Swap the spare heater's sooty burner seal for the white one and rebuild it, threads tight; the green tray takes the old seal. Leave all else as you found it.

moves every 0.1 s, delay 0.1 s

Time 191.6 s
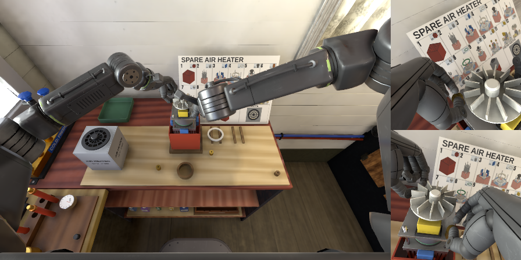C553 R498602347460590516541501591001t513530591i515549593m506536562r492534555l482533550e576531306 L482603362537591481461496408001t514471592i515450593m505464562r492466556l482467550e403574295 E500553

R499511497502538499500e447494507 L502508500502540496500
R501513498501504499500e484497501 L502511499501505498500t500500499
R502509499500471500500e523498496 L502510497501470500500
R503508499499447500500e558512492 L501509496500445501500e470504479
R502508501499434500500e573521488 L501509495500432501500e476507481
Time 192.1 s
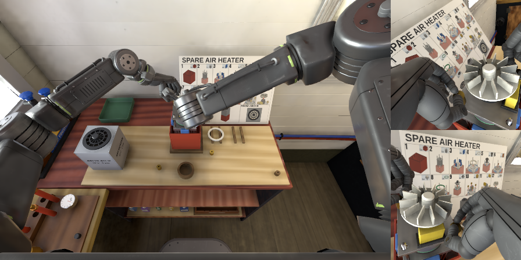C553 R498604347465590527560500580000t516531589i515549590m506536562r492534555l482533550e562528310 L482604364534590474441499419000t515469589i516452590m505464562r492466556l482467550e409574300 E500553

R502504501500439500500t498498502i500499502 L502504496501438499500
R502496500501458500500t497498502 L502496498502457498500t499502503i499499503
R502491499501489500500i499499503 L502492500502489498500
R501491498501524500500t496498502i499500503e484498505 L501492500500525499500
R500493497501551500500i500501501e459500514 L501493500500553499500t500502502i500499502
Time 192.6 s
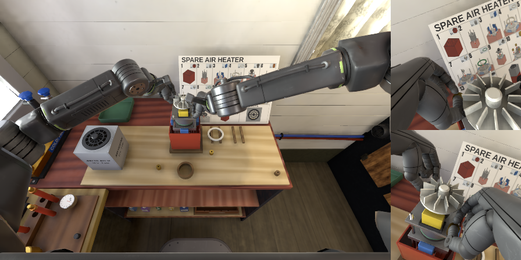C553 R498603346457590503508501600000t514530591i515548592m506536562r492534555l482533550e581531304 L482603363542591497495499400000t514470591i515451592m505464562r492466556l482467550e403575295 E500553

R498496496501566500500t500501500i500500499e435498518 L500494500500569499500t501500500i500500499
R498501495501562500500t501501499e427490513 L500498501501565497500t500499499
R499509497502542499500i500500499e443493508 L502506500502545496500t500499499
R501513498502512499500e475495502 L502512499502513497500
R502511499501478499500e515498497 L501511497501476500500
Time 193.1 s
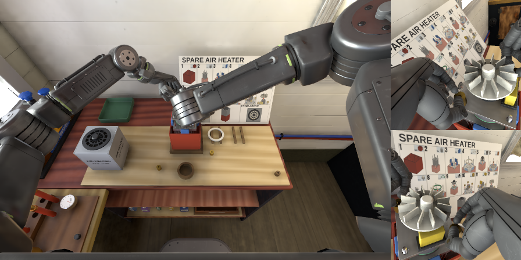C553 R498604346470590531572500569000t514530590i515549592m506536562r492534555l482533550e562529309 L482604363529590468428499431000t515470590i515451591m505464562r492466556l482467550e410573300 E500553

R503509499499451500500e552509493 L500509496500449501500
R502508501498436500500e573521489 L501508495500434501500e474505481
R503505501499436500500t498499502e567518486 L502505496501435499500i500500502e486509487
R502497501501454500500i499500502 L503497498502453498500t499502503i500500503
R502492500501481500500t497498503i499500503 L503492499502481498500i499500504
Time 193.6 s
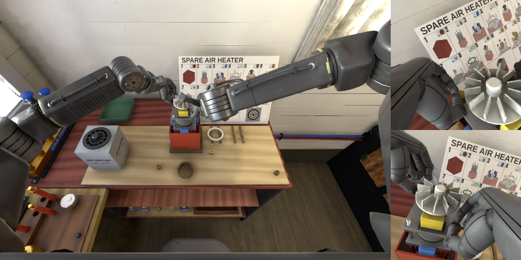C553 R498604347457590506516501599000t517531589i516549590m506536562r492534555l482533550e577531307 L481604364541591493487498401000t515468588i516452590m505464562r492466556l482467550e402573296 E500553

R501491499501516500500t496498502 L502492500500517499500t499503503
R500492497501544500500e467500512 L501493500500546500500t499503502i499498502
R499495495501561500500t500500499e445503518 L500494500500563499500t500501500i500499500
R498499495501565500500i500500499e427490514 L500496501501567497500t500499499i500500499
R498506496501549499500e436490509 L501503501501551496500
